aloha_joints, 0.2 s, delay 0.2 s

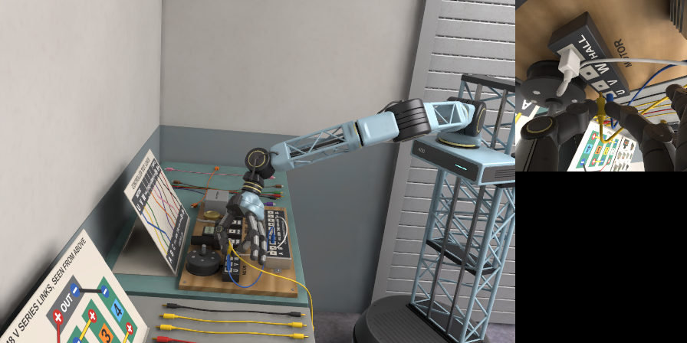R joints -30 82 -59 66 -70 -60 6, 1026 152 914, 45 40 -80, -60 80 6, 7, tips 0 -16 176, 30 94 176, 0 14 178, -30 94 176. Torso joints 625. Base. Camera 1528 1372 1612, -40 -86 -32, -92 39 8
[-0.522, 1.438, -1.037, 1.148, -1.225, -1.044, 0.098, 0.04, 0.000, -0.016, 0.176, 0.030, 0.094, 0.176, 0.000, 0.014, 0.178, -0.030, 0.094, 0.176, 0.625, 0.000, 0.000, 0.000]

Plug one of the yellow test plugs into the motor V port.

[-0.518, 1.450, -1.029, 1.144, -1.216, -1.035, 0.089, 0.00, 0.000, -0.006, 0.172, 0.030, 0.093, 0.177, 0.000, -0.004, 0.170, -0.030, 0.094, 0.177, 0.625, 0.000, 0.000, 0.000]
